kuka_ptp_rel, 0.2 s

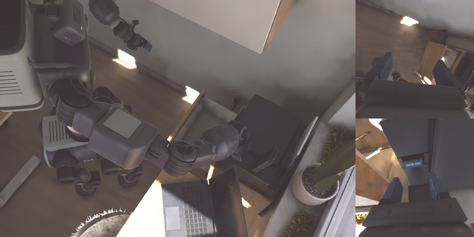R joints 75 54 -91 70 -111 55 -91, 723 -364 441, 22 -22 -95, 70 71 -1, 62. L joints 8 70 -52 117 4 -41 -48, 395 358 357, 51 -7 -86, 68 -58 45, 94. Torso joints 207. Camera 356 -801 1825, 8 43 -90, 98 -21 -1

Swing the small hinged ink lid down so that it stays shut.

R: PTP_REL {A1 0.57, A2 1.00, A3 0.13, A4 1.76, A5 -0.09, A6 0.78, A7 0.61}
L: PTP_REL {A1 -0.07, A2 0.02, A3 0.04, A4 0.11, A5 -0.09, A6 -0.08, A7 0.04}
